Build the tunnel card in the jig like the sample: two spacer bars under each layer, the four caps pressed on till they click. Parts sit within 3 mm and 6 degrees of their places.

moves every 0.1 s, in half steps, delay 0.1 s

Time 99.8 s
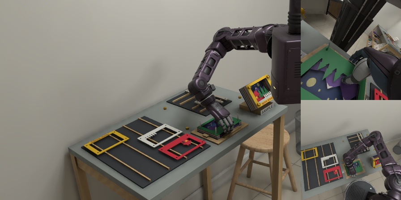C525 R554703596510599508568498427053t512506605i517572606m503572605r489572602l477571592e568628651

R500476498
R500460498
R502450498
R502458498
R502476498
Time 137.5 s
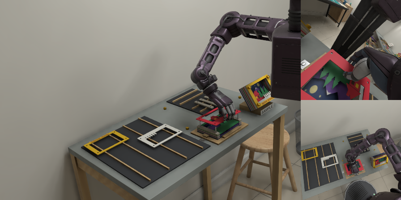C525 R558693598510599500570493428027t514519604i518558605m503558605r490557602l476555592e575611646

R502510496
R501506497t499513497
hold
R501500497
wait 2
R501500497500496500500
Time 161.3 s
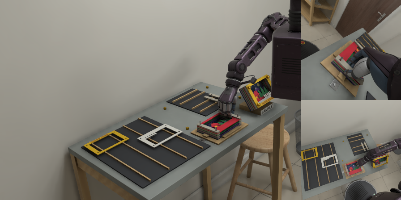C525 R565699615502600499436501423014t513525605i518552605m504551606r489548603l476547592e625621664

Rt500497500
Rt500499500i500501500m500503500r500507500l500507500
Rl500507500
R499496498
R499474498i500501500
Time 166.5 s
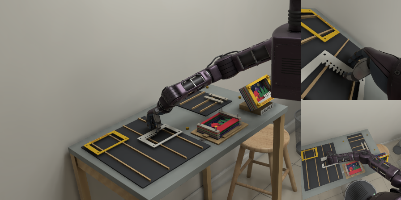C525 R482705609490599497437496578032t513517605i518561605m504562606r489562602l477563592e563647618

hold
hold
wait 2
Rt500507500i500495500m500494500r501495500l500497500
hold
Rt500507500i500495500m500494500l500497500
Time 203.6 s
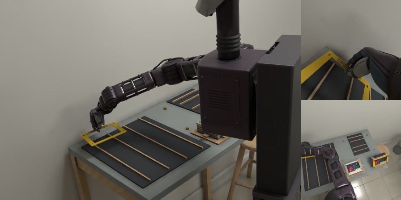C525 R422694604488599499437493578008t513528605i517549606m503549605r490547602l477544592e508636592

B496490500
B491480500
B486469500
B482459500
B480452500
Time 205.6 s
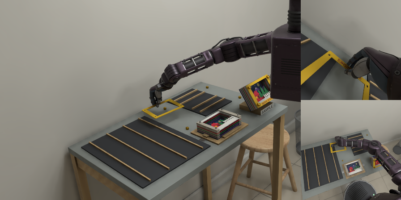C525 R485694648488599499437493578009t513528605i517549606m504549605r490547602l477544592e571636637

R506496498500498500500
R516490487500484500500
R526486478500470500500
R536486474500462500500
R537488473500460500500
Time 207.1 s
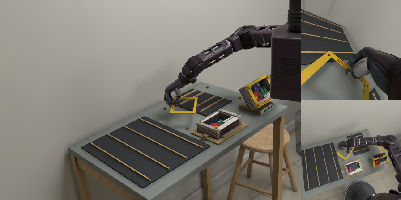C525 R505690634492599491401492507009t513527605i517549606m504549605r490547602l477544592e594628654

R529498479500460500500
R528496477500462500500
R528496477500462500500
R528498477500460500500
R528498477500460500500
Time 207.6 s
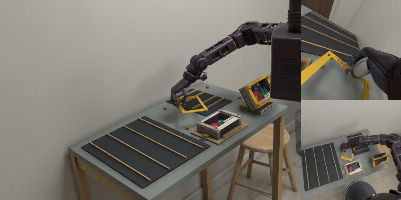C525 R513690629495599488404492472009t513527605i517549606m504549605r490547602l477544592e597626656

R528498477500460500500
R528498477500460500500
R529496479500460500500
R527496480500460500500
R526498478500460500500
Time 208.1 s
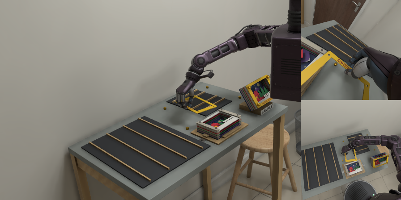C525 R520689624500599487420492440009t513527605i517549606m504549605r490547602l477544592e600630656

R526498478500462500500
R526498478500462500500
R528498477499460498500
R528498477499460498500t501513496e488498496
R526496478500462500500
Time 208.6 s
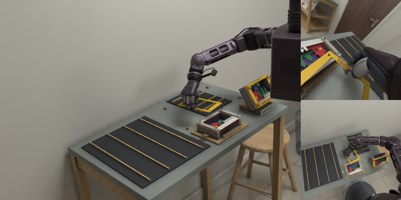C525 R528689618504599487447491416008t513527605i517549606m504549605r490547602l477544592e599632655

R526498478500462500500
R528498477500462500500
R528498477500462500500
R528498477500462500500
R528498477500462500500e485494495
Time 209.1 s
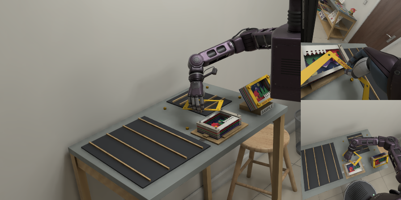C525 R535688613508599489479491403009t513527605i517549606m504549605r490547602l477544592e596632654

R530498476500460500500e481484496
R530498476500460500500e476472496
R530498476499462498500e475470495
R530498476501462497500e474468493
R531498475500462500500e474464493
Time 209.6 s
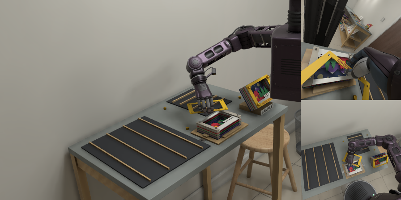C525 R543688608512599492515490402009t513527605i517549606m504549605r490547602l477544592e590628653

R533500474500462500500e469466489
R533500474500462500500e473474489
R533500474500460500500e471476485
R535502473500462500500e470478484
R536502472500462500500e473480484
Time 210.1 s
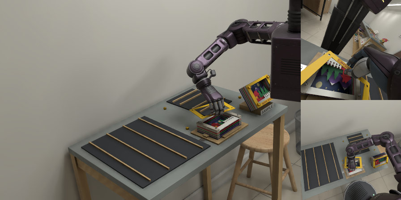C525 R551688601514599496548490413009t513527605i517549606m504549605r490547602l477544592e583620650

R535508473499462498500e471488481
R532512476499464498500e469490478
R521508484502478499500
hold
R501500497500500500500
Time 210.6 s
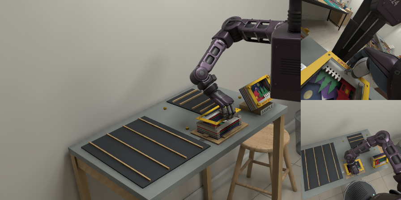C525 R559690596515599501572490432009t513527605i517549606m504549605r490547602l477544592e576616646

Rm500497498
hold
R499508498501502502500
R500516500499502503500
R500516500499502503500
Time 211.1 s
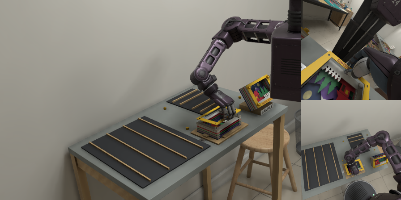C525 R559691596514599501572490431008t513527605i517549606m504548605r490547602l477544592e576617646

R499512498
R501506497
R501502497
hold
hold
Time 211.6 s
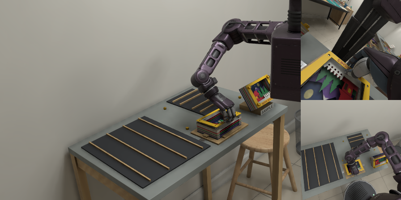C525 R559694596513599500572491431008t513527605i517549606m504548605r490547602l477544592e577618646

hold
hold
R501500497
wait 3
R502500496
R501500494502498499500
R499500496504498495500t500513496m500498499
hold
hold
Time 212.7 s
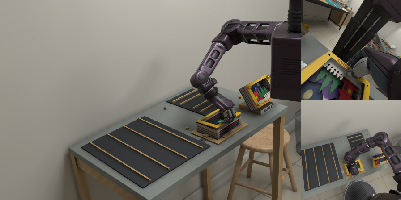C525 R559694596515599502572490432008t513527605i517549606m504548605r490547602l477544592e576619645

R502502499
R502506499
R500508500
R499508498
hold
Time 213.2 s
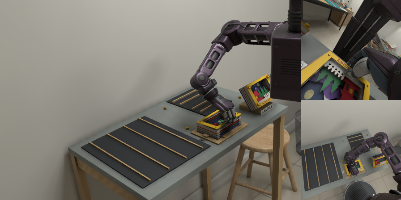C525 R559696596515599502572490431008t513527605i517549606m504548605r490547602l477544592e575620645

R501502497
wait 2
Rt500510498i500493498m500499500
Rt500503499i500498499r500499500
Rt500499500i500501500m500501500r500501500l500501500
Rt500497500i500503500m500503500r500503500l500504500
Rt500495500i500505500m500505500r500505500l500505500
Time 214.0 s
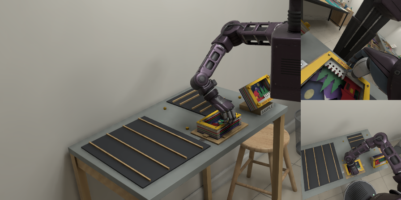C525 R559696596515599502572490431011t513526605i518550606m504549605r490548602l477545592e575620645

Rt500495499i500507499m500506500r500508500l500512500
Rt499498499i500505499l500511500
hold
R500494500
R502472511500506500500e513476513
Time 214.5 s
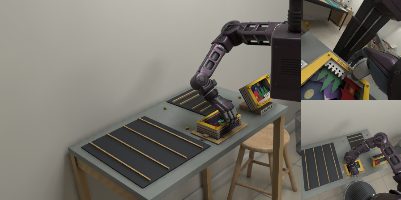C525 R559696596515599502572490431022t513522604i518557605m504556605r490556602l477558592e575620645

R504450528499514503500i500499500e532462527
R506454561501524504500e559466543
R509472587501534504500e578478550
R510488599499538503500e584490545
R510494596501538504500e578494535
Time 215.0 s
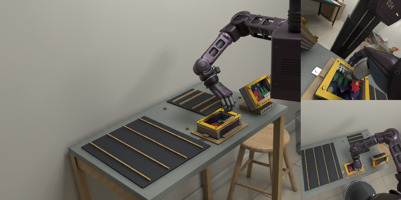C525 R561687611512599499557492418021t512522604i518556605m504556605r490556602l477558592e587613653

R512498592502538503500e575500530
R516500587502540503500e574502526
R521500584502540503500e571502521
R525500582504538502500e569500515
R531500580505538504500e570502512
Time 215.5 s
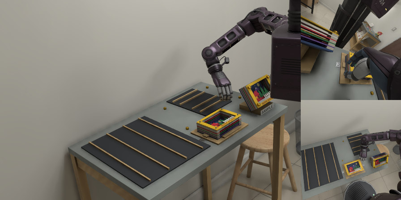C525 R565687635508600496525494403021t512522604i518556605m504556605r490556602l477558592e607613660

R534500578503538505500e569500510
R540498576502538503500e567502504
R544498574504538502500e566500502
R548502574504538502500
R551506572504538502500
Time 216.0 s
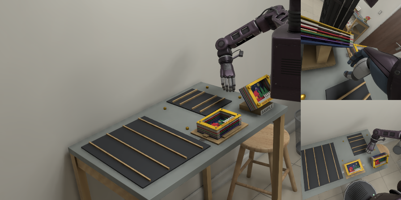C525 R575687656503600496490497401021t512522604i518556605m504556605r490556602l477558592e625613662

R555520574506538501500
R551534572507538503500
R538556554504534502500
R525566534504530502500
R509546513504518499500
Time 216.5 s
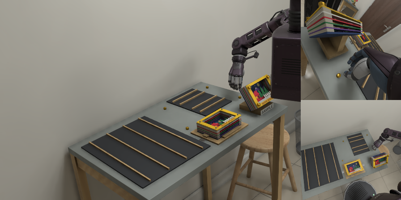C525 R587697674500600498458499409021t512522604i518556605m504556605r490556602l477558592e637617661

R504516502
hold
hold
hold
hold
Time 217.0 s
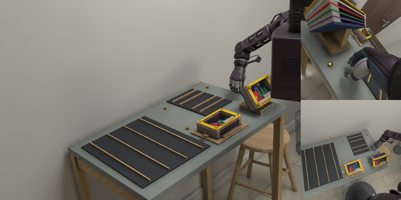C525 R588701675501600500453500412021t512522604i518556605m504556605r490556602l477558592e637620661

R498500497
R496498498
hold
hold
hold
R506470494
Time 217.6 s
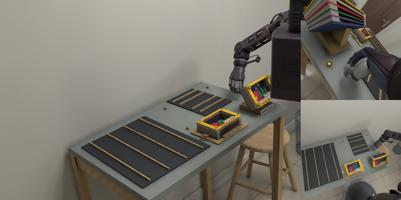C525 R588701675501600500453500412021t512522604i518556605m504556605r490556602l477558592e636620661

R516446492
R544454483
R566486476
R555526481498500501500
R530552488
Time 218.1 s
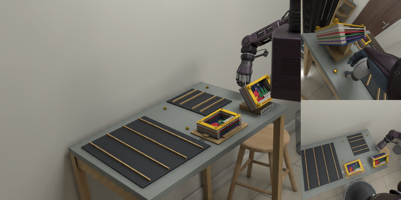C525 R598694672500600500453500412021t512522604i518556605m504556605r490556602l477558592e648617658

R508542495
hold
hold
hold
hold
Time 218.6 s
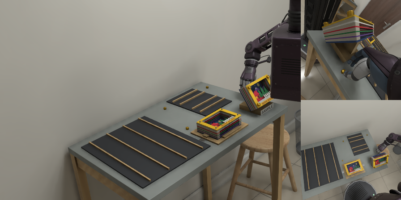C525 R600701671500600499453500412021t512522604i518556605m504556605r490556602l477558592e648618658

R498516501
R498532504
R499536503502498499500
R500530500
R501518497
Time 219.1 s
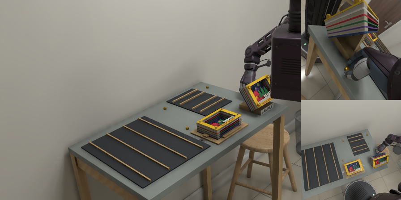C525 R600707672500600500454500411021t512522604i518556605m504556605r490556602l477558592e645620659

hold
hold
Rt500503500r500495500l500495500
Rt501506499i500498500m500499500
R499494498t501505499
R498466497500504500500m500498500r500498500l500497500
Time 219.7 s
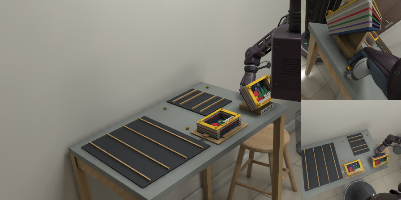C525 R600708672500600500454500411018t513524604i518555605m504556605r490553602l477555592e644621659

R495434496500508500500t500503500i500498500r500498500
R490410492500512500500t500504499i500498499m500498499
R481398486500516500500t499500501i500496500m500496500r500495500l500494500
R468400476500518500500t499500502r500495500
R455408467500518500500t500500502i500498501m500496501r500495500l500494499
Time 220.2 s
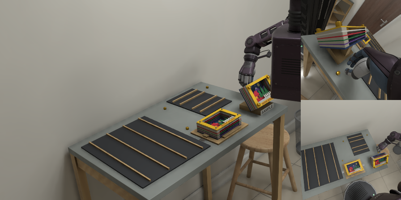C525 R598691670500600500446500416010t513529603i518552604m504552605r490549602l476551592e654616656

R438426457498518501500t500504500i500496500m500496500r500495500l501496499
R428446452498520501500t500506500i500496500m500495500
R452472467t500506500i500495500m500495500l500499500
Rt500505500i500496500m500495500
R499500498i500496500m500498500
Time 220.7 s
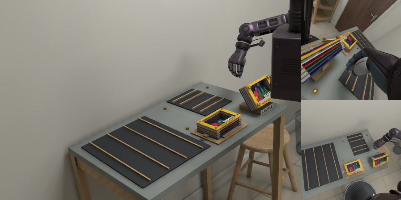C525 R584674661500600500434500425000t513533605i518546605m504546605r490542602l477544591e656614656

Rt500506498i500497499m500499499
R503506501r500501500
R515522509t500499499i500503499m500504500r499506500l500505501
R529544519t500490500i500509500m500510500r499512500l499508501
R541560526500502500500t500486500i500511500m500512500r500510500l500510500
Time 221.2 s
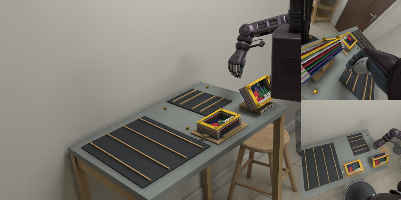C525 R585676662500600500434500425000t512536604i518545605m504544605r490544602l476545592e656615655

R545568528r500509500l499509500
R545570528502502499500l500506500
R541570526502502499500r500503500l501504500
R533566521
R524552515500502500500
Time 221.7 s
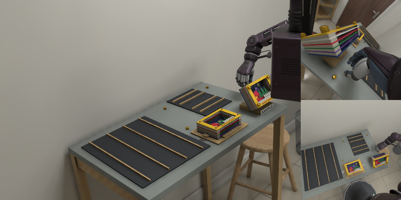C525 R596694669500600500433500426021t512523604i518556605m504556605r489556602l476557592e656617655

R512528507
hold
R499498498
hold
R499504498
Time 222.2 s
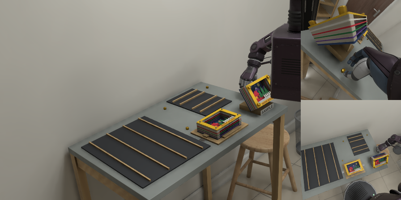C525 R600701672500600500432500426021t512522604i518556605m504556605r489557602l477558592e654618656

R499520498
R499534498
R499536498
R499526498503500501500
R498512497
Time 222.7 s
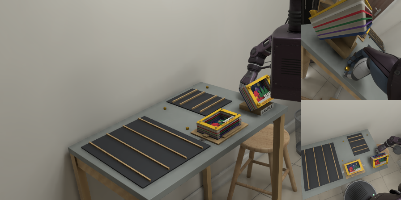C525 R599707672500600500432500426021t512522604i518556605m504556605r489557602l477558592e651620657

R501502497
hold
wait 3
R500500500i499500500
hold
hold
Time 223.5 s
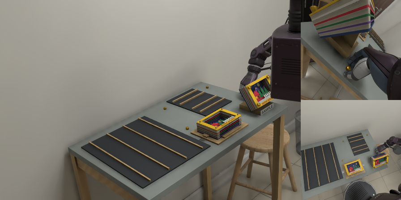C525 R600708672500600501432500426021t512522604i517556605m504556605r489557602l477558592e650621657

hold
Rt500504500i500496500m500496500r500494500l500495500
hold
Rt500504500i501495500m500496500r500494500l500494500
Rt500504500i501495500m500496500r500494500l500494500
Ri500495500m500496500r500494500l500494500
R501502497t500504500i500494500m500496500r500494500l500494500
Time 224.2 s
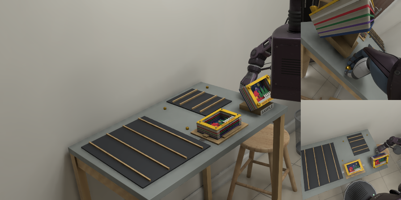C525 R600708672500600501432500426012t512527604i518552605m504552605r489549602l477551592e650621657

Rt500502500i500494499m500496500r500495500l500495500
Rt500499500i500499499m500495500
Rt501505499i499497499m500500499
Rt501510497i499495498m500500499
Rt502514496i499492498m500499499
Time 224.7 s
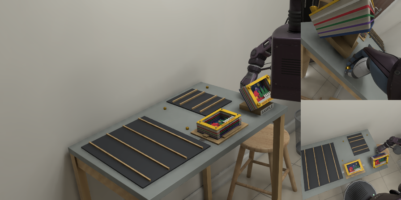C525 R600708672499600501432500426008t512527605i518549605m504547605r489542603l476544592e650621657

R500502500r500501500
Rm500496498
Rt501511496
hold
hold
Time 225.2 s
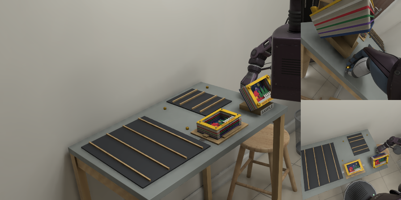C525 R600708672499600501432500426006t513530604i517549606m503548605r489543603l477544592e650621657

hold
hold
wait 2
R494472494500504500500
R483442489500508500500
R460430471500510500500
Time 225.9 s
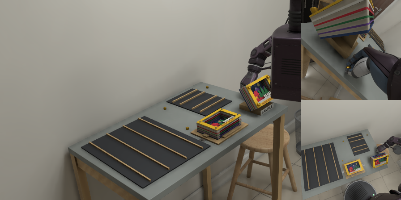C525 R599706671500600501432500427006t512530604i517549606m503548605r489543603l477544592e651620657

R437438455499512498500
R421454444500514500500t500507498i500493497m500498499r500499500
R411470441500516500500
R412484438500518500500e463498517
R412490435498518501500i500494498e452498517
